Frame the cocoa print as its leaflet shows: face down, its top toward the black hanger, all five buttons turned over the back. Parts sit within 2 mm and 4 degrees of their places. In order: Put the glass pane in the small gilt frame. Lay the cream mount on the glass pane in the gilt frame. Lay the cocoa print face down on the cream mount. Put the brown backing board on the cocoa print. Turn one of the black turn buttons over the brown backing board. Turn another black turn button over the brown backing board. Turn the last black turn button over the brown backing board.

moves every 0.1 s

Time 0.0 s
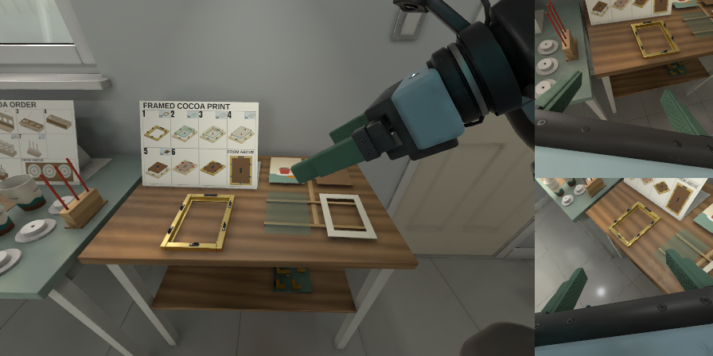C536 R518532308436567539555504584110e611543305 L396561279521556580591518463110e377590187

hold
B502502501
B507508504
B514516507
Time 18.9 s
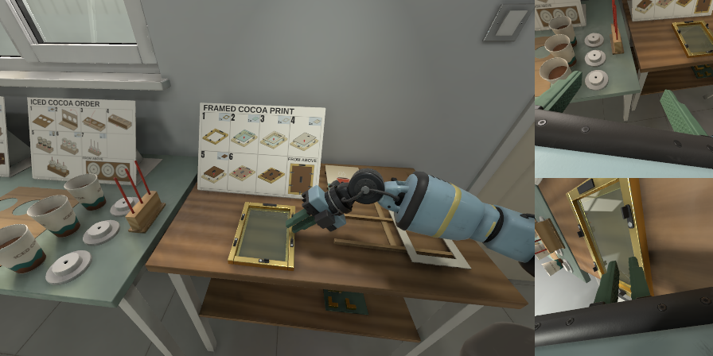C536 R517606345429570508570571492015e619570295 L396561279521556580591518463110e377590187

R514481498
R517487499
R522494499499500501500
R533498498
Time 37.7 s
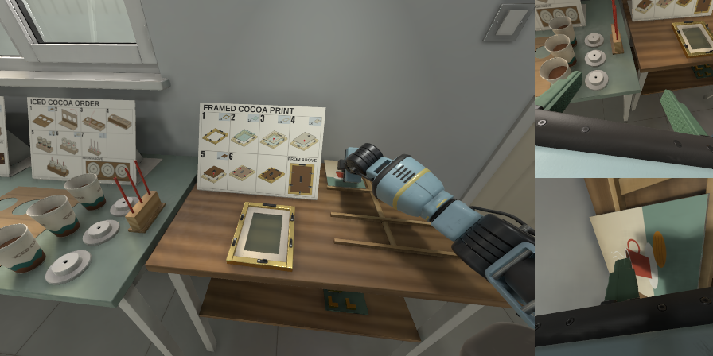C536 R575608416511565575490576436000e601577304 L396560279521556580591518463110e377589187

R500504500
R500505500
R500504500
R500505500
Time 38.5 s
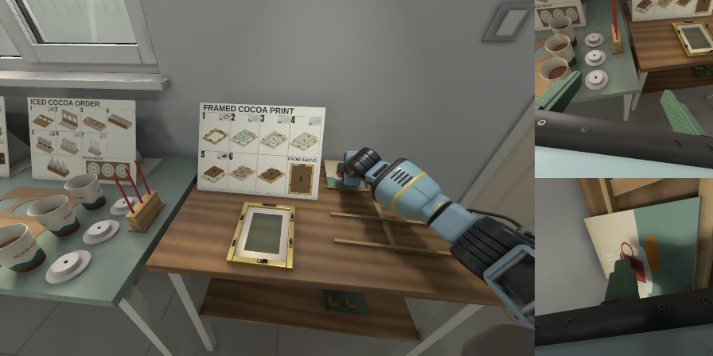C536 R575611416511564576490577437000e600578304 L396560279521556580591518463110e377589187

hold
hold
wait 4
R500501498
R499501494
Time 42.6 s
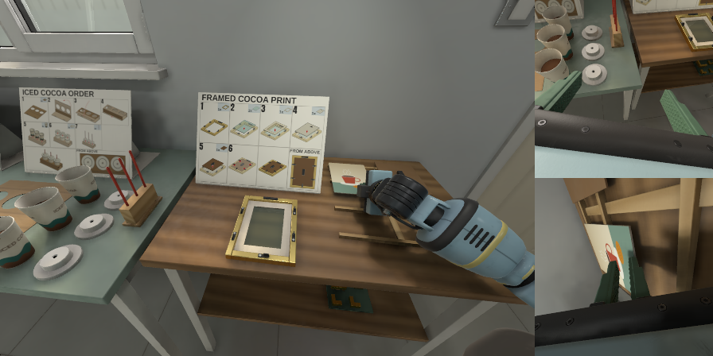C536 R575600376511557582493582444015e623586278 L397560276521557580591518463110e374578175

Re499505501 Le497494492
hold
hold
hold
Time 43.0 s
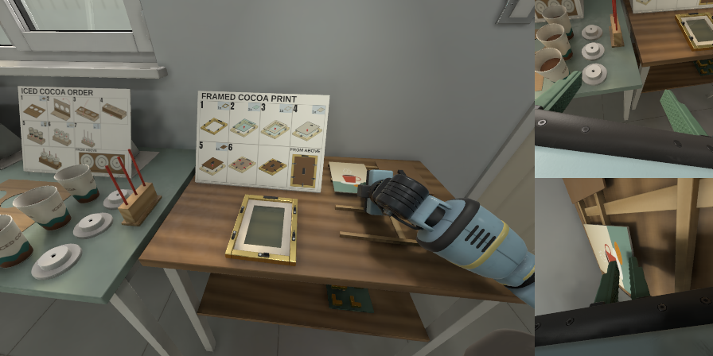C536 R575599376511556582493583444015e623587279 L397560276521556580591518463110e373576173

R500495499500501500500
R499491497
R499494493e504496499 L500500499
R499501491501501500500e506495497
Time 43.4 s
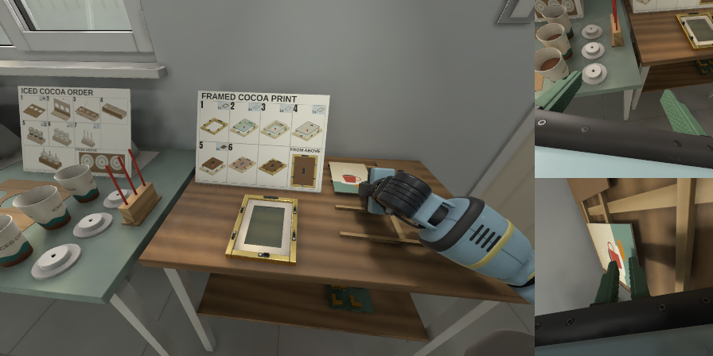C536 R575597374512556582493583444015e624586279 L397560276521556580591518463110e373577173

R499507496e506492499
R500509502e505490502
R501506503e503493502
hold
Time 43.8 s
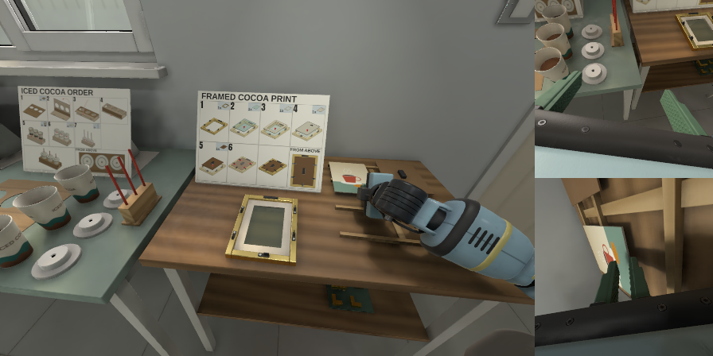C536 R575600374512556582492583445015e626583279 L397560276521556580591518463110e373577173

hold
hold
R500501500
R500503501
R500505502e501498501
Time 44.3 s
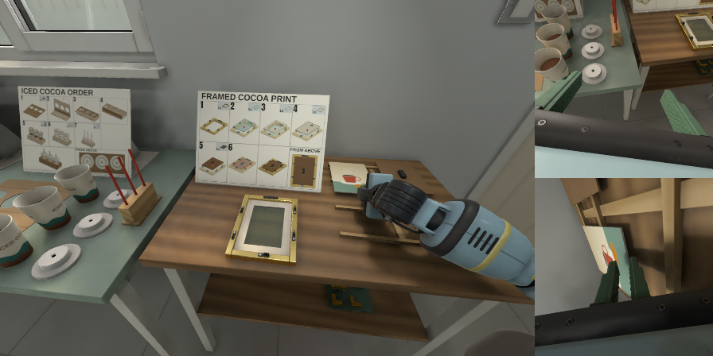C536 R575601374512556582492583445015e626583279 L397560276521556580591518463110e373577173

R500506503e502495502
R500504503e503493502
R500505501e503493502
R501505501e503492502
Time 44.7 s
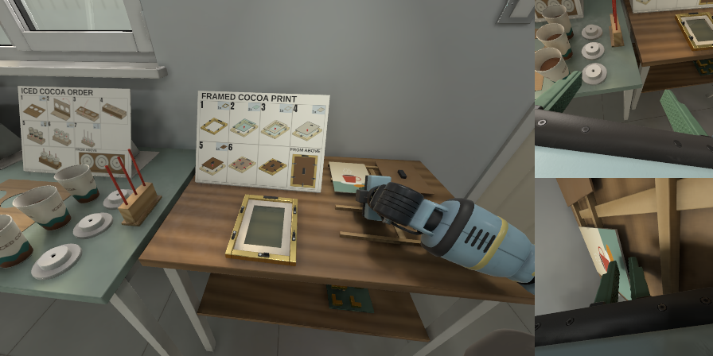C536 R575603375512555582492583445015e627581280 L397560276521556580591518463110e373577173

R500505501e503492502
R500500500e499503499
hold
hold
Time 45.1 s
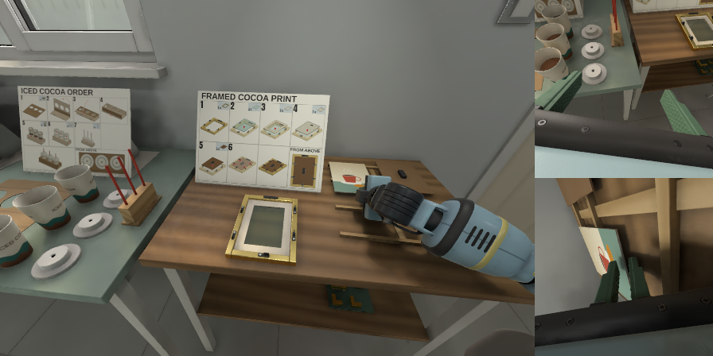C536 R575603375512556582492583445015e627580280 L397560276521556580591518463110e373577173

hold
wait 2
R501500503
R501501505
R501503505
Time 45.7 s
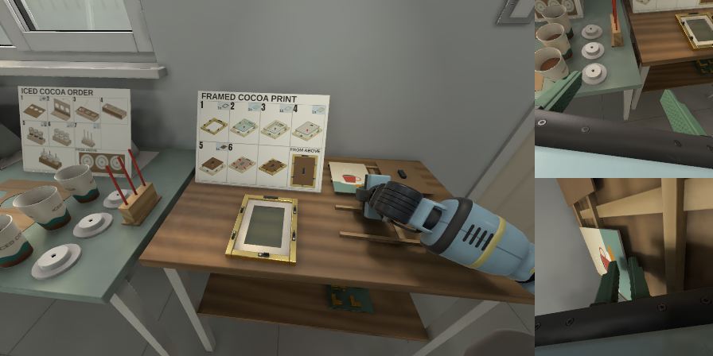C536 R575603376512555582492583445015e626581280 L397560276521556580591518463110e373577173

R500505503499500500485e501498501
R501506502
hold
R500503500
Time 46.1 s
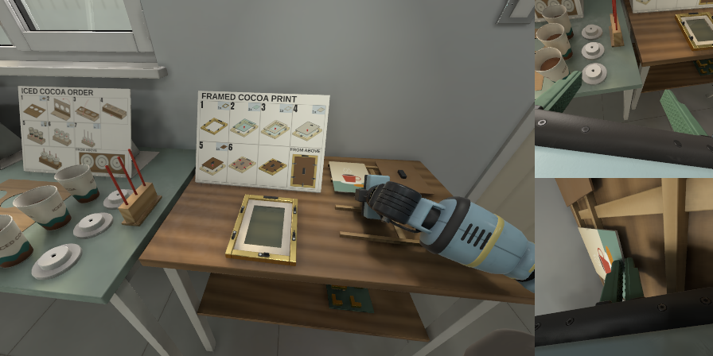C536 R576603377512555582492583445006e626580281 L397560276521556580591518463110e373577173

hold
hold
R500499500
R500495501
R500486502
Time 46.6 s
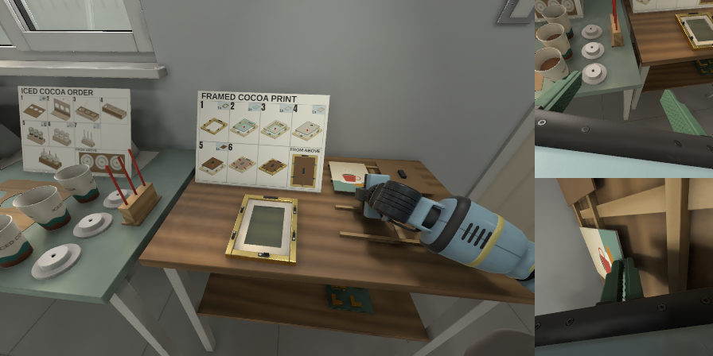C536 R575602377512555582492583445005e626580281 L397560276521556580591518463110e373577173

R501479504
R501473506
R502469509
R502465511e497488512
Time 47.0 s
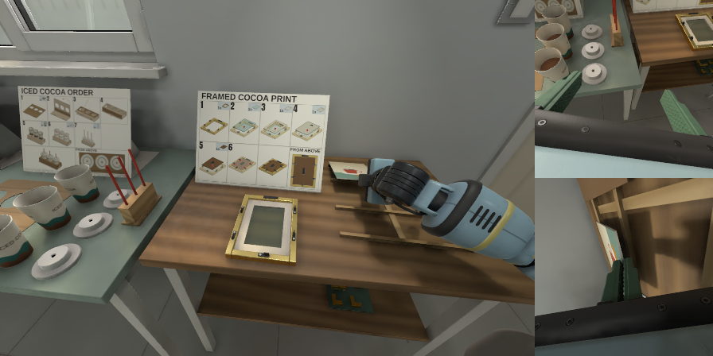C536 R576591379512556582492583445003e625577284 L397560276521556580591518463110e373577173

R503462510499499499500
R504460499499498497500
R504460487498496494500
R501462474498491488500
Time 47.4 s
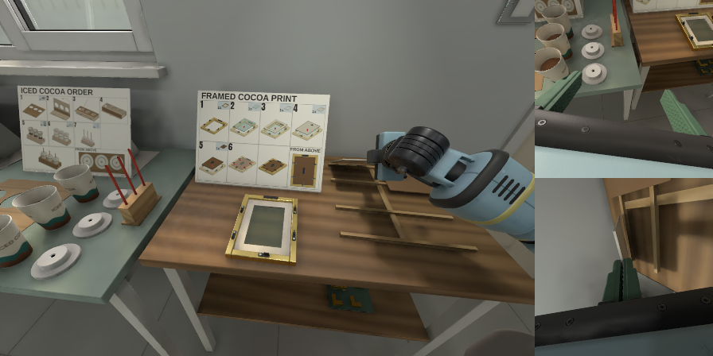C536 R577574379512557581498582443002e626570287 L397560276521556580591518463110e373576173

R496467464497487482500
R488471460495483476500
R479473460493480471500
R471475464493477467500
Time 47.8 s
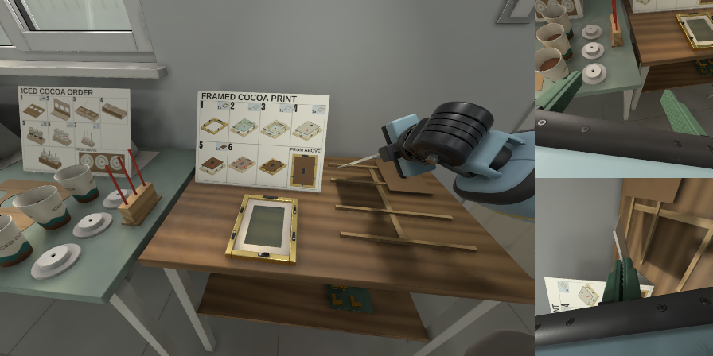C536 R573561362512558580539572442002e628562288 L397560276521556580591518463110e373577173

R466477469492475466500
R467482476493478471500
R471486483495481476500
R472489486495482477500e480481520
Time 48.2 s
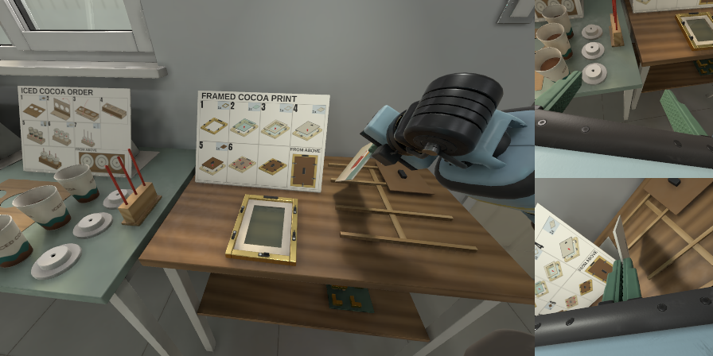C536 R561553352513561578578543454002e618560299 L397560276521556580591518463110e373576173

R469491487494481476500e485465517
R467493487494480475500e484458515
R464496487493478474500e481458514
R460499487492475471500e472461515
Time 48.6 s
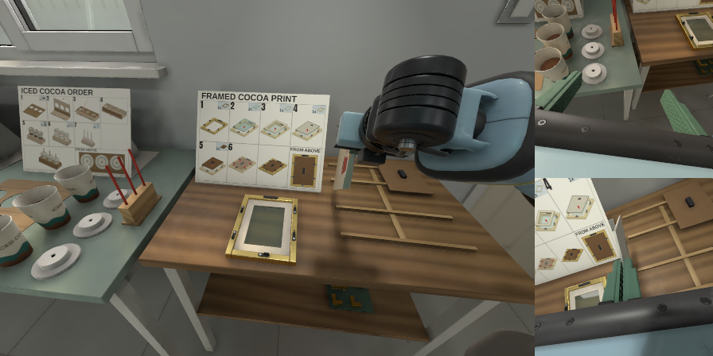C536 R545550345513563576598501482002e609543306 L397560276521556580591518463110e373577173

R455502487492473468500e464462516
R452507487492471467500e460459512
R451511488491471467500e459453507
R452515489491471467500e455455503
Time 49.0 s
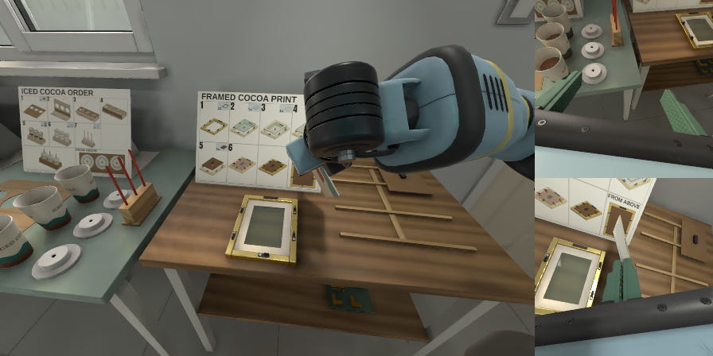C536 R525553340514566574585454525002e592525311 L397560276521556580591518463110e373577173

R452517489491471468500e452468503
R451520490490470468500
R453520490491471470500
R458520491492473474500
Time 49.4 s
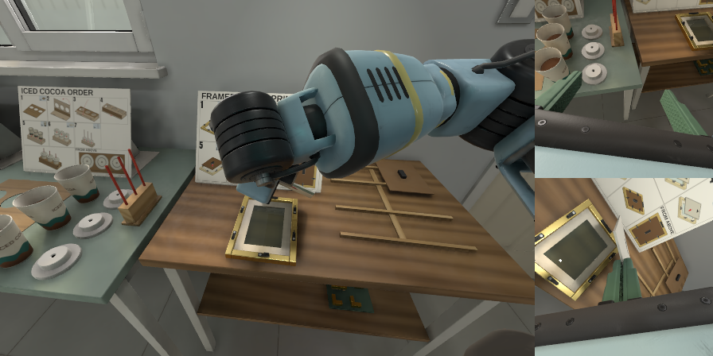C536 R504561336516569571536430561002e570516312 L397560276521556580591518463110e373577173

R466519493494478479500
R479515496496486486500
R489509498498493493500
R496504499499497498500
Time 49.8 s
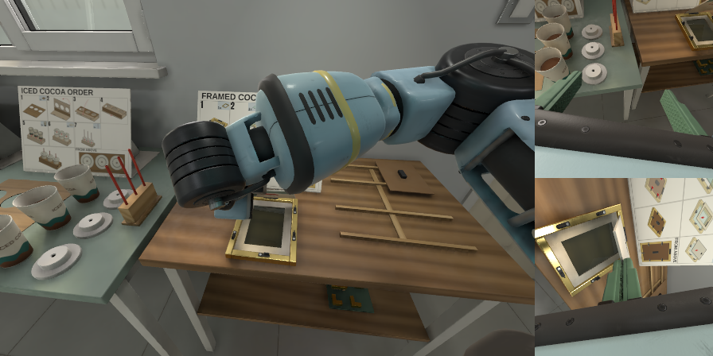C536 R494567334516570569506429571002e559517312 L397560276521556580591518463110e373577173

hold
R501500500500500500500
hold
R500501501
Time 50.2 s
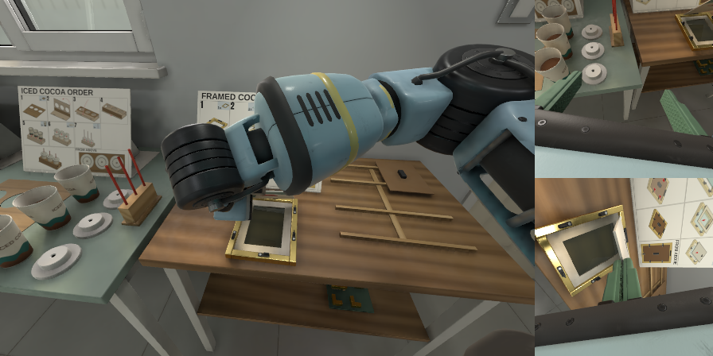C536 R493567334515571569504430571002e559517313 L397560276521556580591518463110e373577173

R500505503
R500509505500501500500
R500508505
R499506504
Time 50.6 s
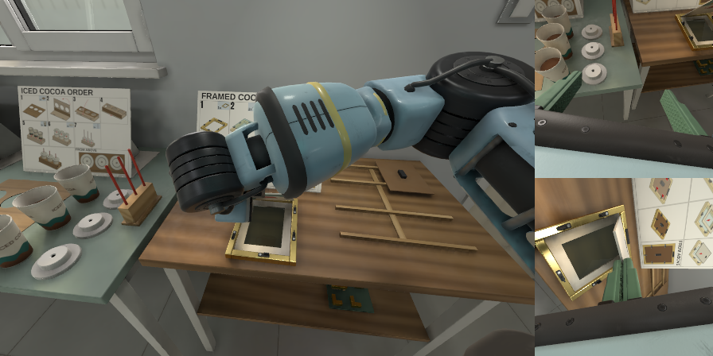C536 R493570335516571569504430571002e559519313 L397560276521556580591518463110e373577173

R498503502
R498502501
R499502500501500501500
R501503500501500502500
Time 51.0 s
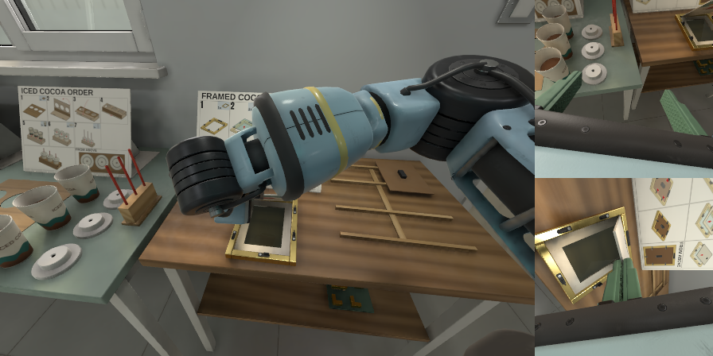C536 R493572336515570570505429570002e558520313 L397560276521556580591518463110e373577173

R504503499500500504500
R505504498500500505500
R504508495501500504500
R502513491500500503500
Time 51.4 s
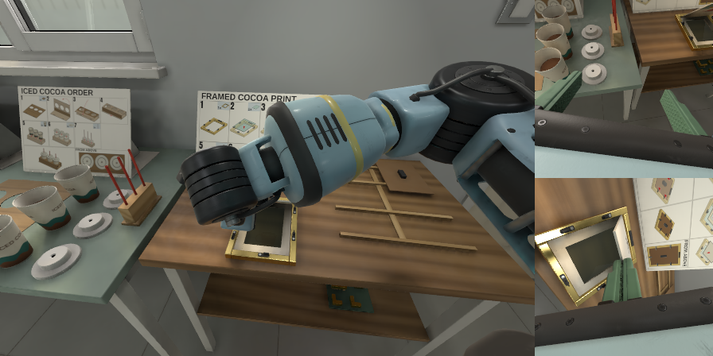C536 R494574334511570570510429570002e561522314 L397560276521556580591518463110e373577173

R500519488
R499523486e493509502
R499525486e489509501
R499525489
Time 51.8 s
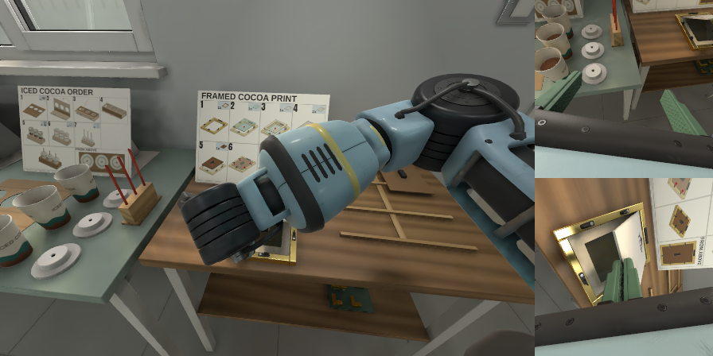C536 R494583329510570571510429569003e559525315 L397560276521556580591518463110e373577173

R499524491
R499521493
R499518496
R500516497
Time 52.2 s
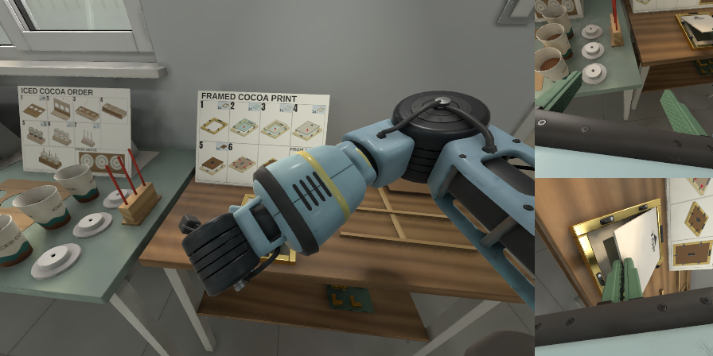C536 R493592326510570570510429570004e556530316 L397560276521556580591518463110e373577173

R500515498
R500515498
R500513498
R500510499
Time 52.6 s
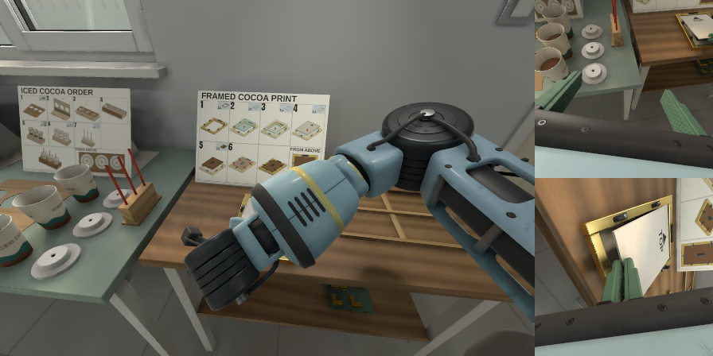C536 R493598325510570570510429570004e554534316 L397560276521556580591518463110e373577173

hold
R500501500
R500500500
hold
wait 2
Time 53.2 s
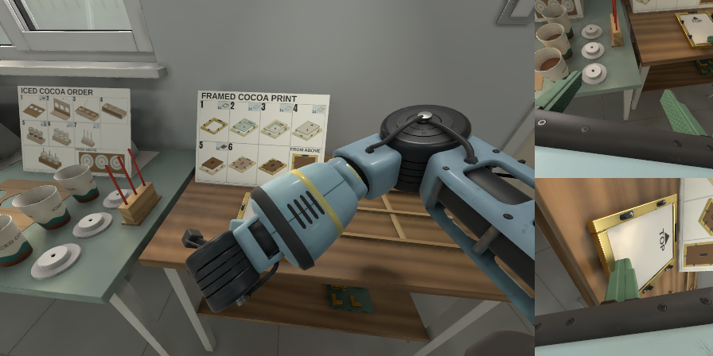C536 R493598325510571570510429570000e554535316 L397560276521556580591518463110e373577173

R500493498
R499485495
R499482494e497483497
R500483495500500500540e497476495
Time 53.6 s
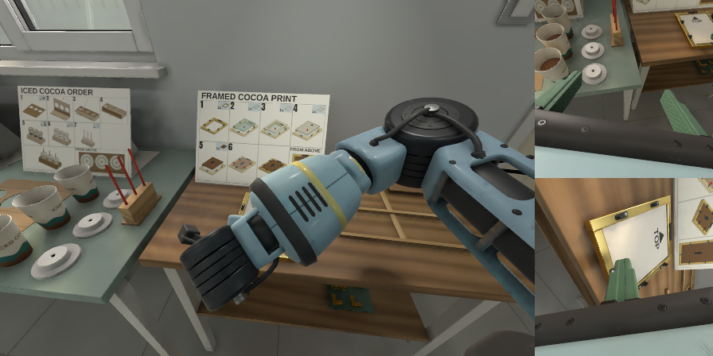C536 R493594323510571570510429570000e554531315 L397560276521556580591518463110e373577173

R507486501500502501500e506481497
R515490508499505503500e520491501
R529493517499509506500e536498503
R540493523499512509500e548499501
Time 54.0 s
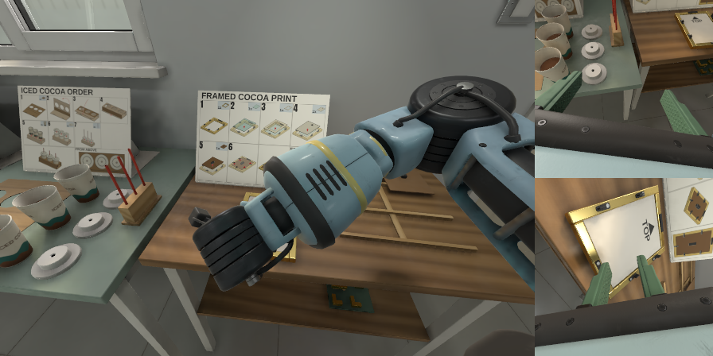C536 R500589326512572568519431570040e562526315 L397560276521556580591518463110e373577173

R546495526499513510500
R548497527498514510500
R548498528498514510500
R548498528499514510500e553507487
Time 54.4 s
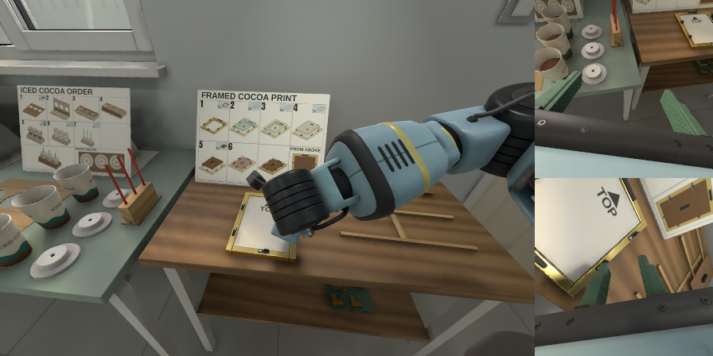C536 R520586338514576564543437565040e587528313 L397559276521556580591518463110e373576173

R548499527499515510500e550506484
R548499527498515510500e547506481
R548500528498514510500
R548500528499514510500
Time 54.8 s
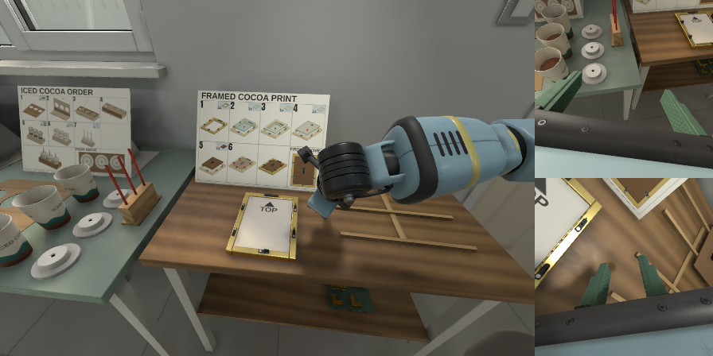C536 R541586350515579559565447555040e608531305 L397560276521556580591518463110e373577173

R548501527499514510500
R548501528499514510500
R548501528499514510500e525507480
R548501527499515510500e522504481
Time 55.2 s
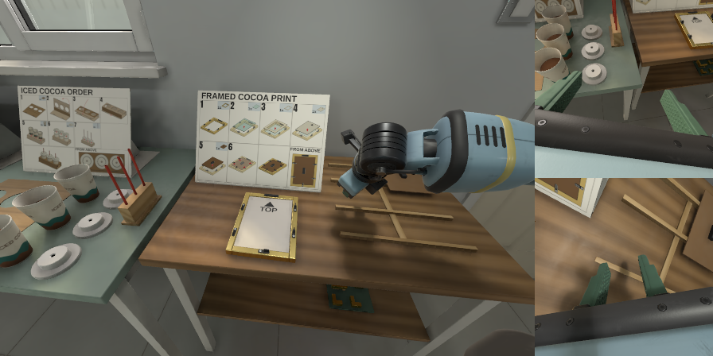C536 R562587362515583554582460540040e621536296 L397560276521556580591518463110e373577173

R548500527499515510500
R548501528498514510500
R547501528498514510500
R547501528499514510500
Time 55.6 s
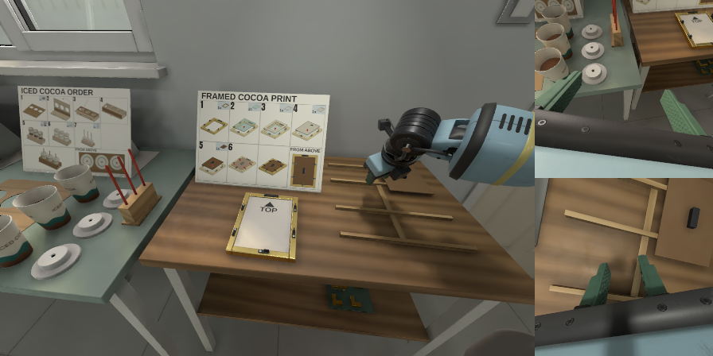C536 R583588374513587548594474521040e628538291 L397560276521556580591518463110e373577173

R547501527499514509500
R548501528499515509500e501501500
R547501528499515510500e497499504
R545502527499514510500e493499508
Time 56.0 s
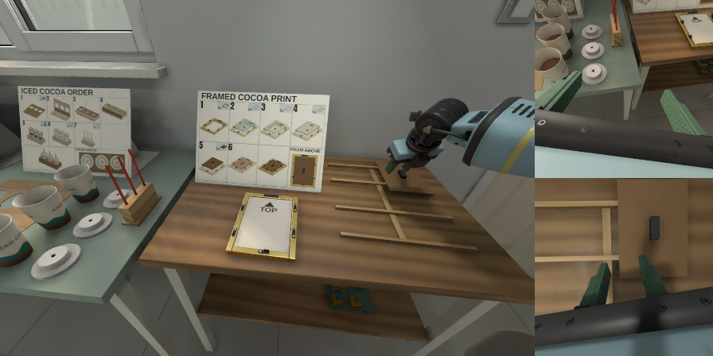C536 R603588386509589544599489501040e627539291 L397560276521556580591518463110e373577173

R540505525499512508500e489500511
R532507523500509506500
R519507517500505503500
R509506511500503501500
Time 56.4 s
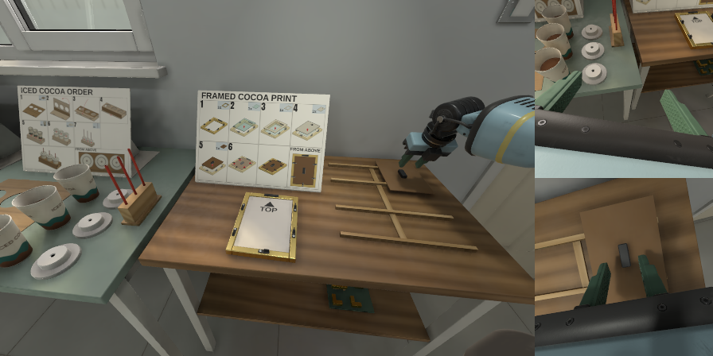C536 R617591395506591542599500487040e622540296 L397560276521556580591518463110e373576173

R503503505
hold
R500500500
hold
R500501501
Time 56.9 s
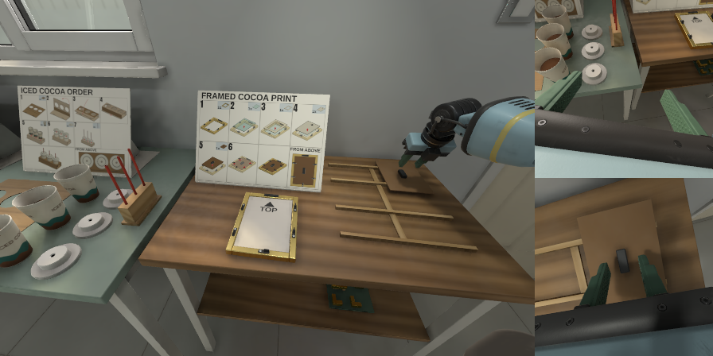C536 R618591397506591542599500486040e621540297 L397560276521556580591518463110e373576173

R499507502
R499513503
R498518503
R498519503500501501500
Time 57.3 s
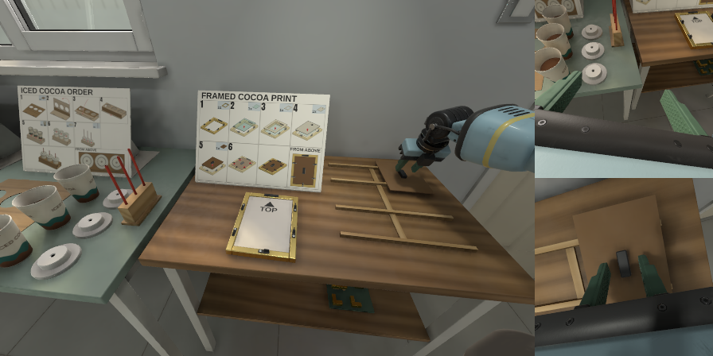C536 R618597398506591541599500486040e620542298 L397560276521556580591518463110e373576173

R499515503
R500509502500500500500
R500504501
hold
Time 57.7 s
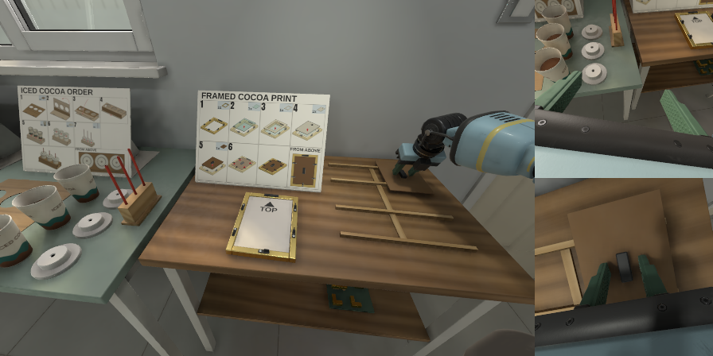C536 R617601399506591542599500485040e618543300 L397560276521556580591518463110e373576173

hold
R500500500500500500460
hold
hold
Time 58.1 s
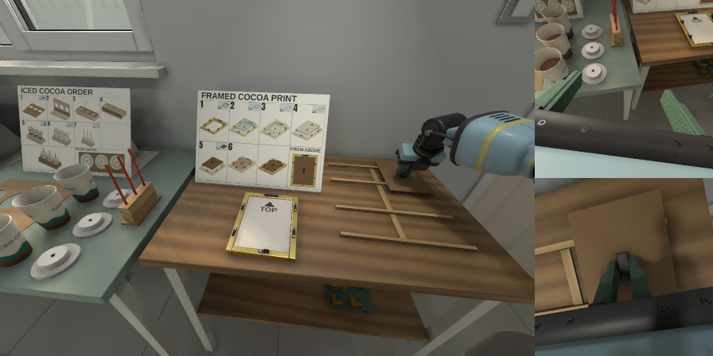C536 R617601399506591542599500485017e618543300 L397560276521556580591518463110e373576173

hold
hold
hold
R497493498
R493485496
